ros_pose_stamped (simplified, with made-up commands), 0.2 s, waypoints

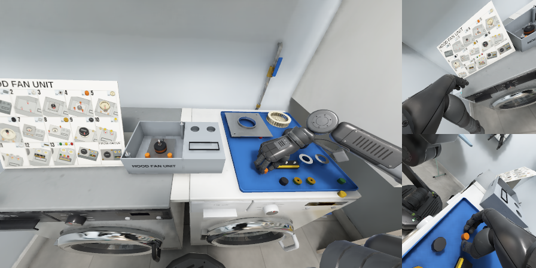R 317 -374 25, 0 0 -100, 17 98 0, 22, tips 15 28 124, 24 65 125, 6 65 125, -10 40 66, -21 39 60. L 330 421 205, 0 0 -100, -100 9 0, 96, tips 15 12 123, 21 -106 124, 4 -106 125, -13 -107 122, -28 -104 102. Base. Head -20 35. Camera 140 -30 444, 69 -28 -67, -34 -94 5
right_pose: {position: {x: 0.3170, y: -0.3740, z: 0.0252}, orientation: {x: 0.087, y: 0.996, z: 0.001, w: 0.002}}
right_gripper: {position: 0.0224}
right_thumb: {thumb_x: 0.0150, thumb_y: 0.0278, thumb_z: 0.1239}
right_index: {index_x: 0.0240, index_y: 0.0653, index_z: 0.1253}
right_middle: {middle_x: 0.0064, middle_y: 0.0652, middle_z: 0.1251}
right_ring: {ring_x: -0.0096, ring_y: 0.0396, ring_z: 0.0656}
right_little: {little_x: -0.0211, little_y: 0.0387, little_z: 0.0596}
left_pose: {position: {x: 0.3300, y: 0.4207, z: 0.2048}, orientation: {x: -0.674, y: 0.739, z: -0.001, w: 0.001}}
left_gripper: {position: 0.0960}
left_thumb: {thumb_x: 0.0151, thumb_y: 0.0120, thumb_z: 0.1231}
left_index: {index_x: 0.0211, index_y: -0.1057, index_z: 0.1242}
left_middle: {middle_x: 0.0040, middle_y: -0.1062, middle_z: 0.1253}
left_ring: {ring_x: -0.0125, ring_y: -0.1069, ring_z: 0.1215}
left_little: {little_x: -0.0281, little_y: -0.1044, little_z: 0.1022}
base: {forward: 0.0000, left: 0.0000, turn_left: 0.000}
head: {pan: -0.350, tilt: 0.610}

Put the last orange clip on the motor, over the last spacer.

right_pose: {position: {x: 0.3174, y: -0.3744, z: 0.0208}, orientation: {x: 0.088, y: 0.996, z: 0.001, w: 0.003}}
right_gripper: {position: 0.0142}
right_thumb: {thumb_x: 0.0149, thumb_y: 0.0315, thumb_z: 0.1239}
right_index: {index_x: 0.0240, index_y: 0.0609, index_z: 0.1253}
right_middle: {middle_x: 0.0064, middle_y: 0.0606, middle_z: 0.1251}
right_ring: {ring_x: -0.0096, ring_y: 0.0397, ring_z: 0.0653}
right_little: {little_x: -0.0209, little_y: 0.0386, little_z: 0.0596}
left_pose: {position: {x: 0.3299, y: 0.4205, z: 0.2049}, orientation: {x: -0.674, y: 0.739, z: -0.001, w: 0.000}}
